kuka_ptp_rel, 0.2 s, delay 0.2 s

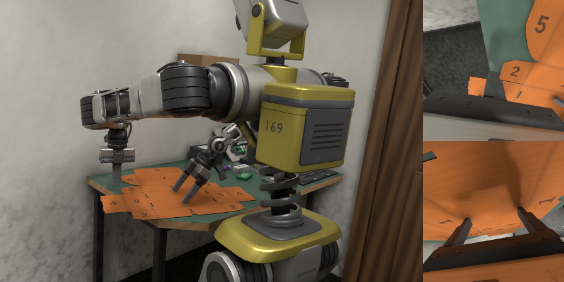R joints 85 27 -126 95 -89 17 -14, 429 -14 818, 12 57 -81, -98 20 0, 101. L joints 73 19 -90 51 -99 76 -158, 568 161 840, 0 0 -100, -20 -98 0, 0. Torso joints 448. Base. Camera -542 572 1257, 79 -57 -21, -57 -82 8

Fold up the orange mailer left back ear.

R: PTP_REL {A1 -0.01, A2 0.00, A3 0.01, A4 -0.02, A5 0.06, A6 0.01, A7 -0.06}
R: GRIP(101.0)
L: PTP_REL {A1 -1.53, A2 -1.29, A3 -0.32, A4 -2.51, A5 -0.35, A6 -1.72, A7 -0.99}
